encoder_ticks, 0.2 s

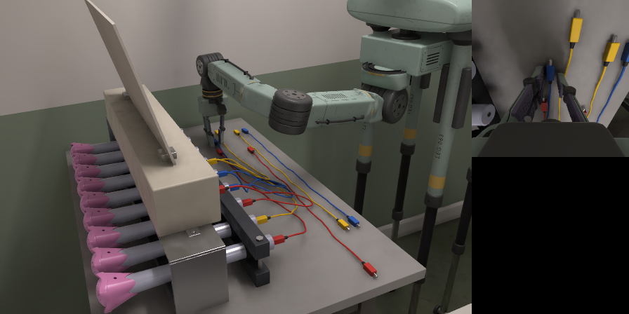R joints -7 98 82 100 -100 -97 7, 591 -349 21, 0 0 -100, -98 19 1, 23. Torso joints 593. Base. Camera 1235 771 600, -48 -75 -45, -83 56 -4
1969,3168,2979,3184,909,947,2124,23,593,0,0,2048

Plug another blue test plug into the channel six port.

1969,3169,2978,3184,909,947,2124,0,593,0,0,2048
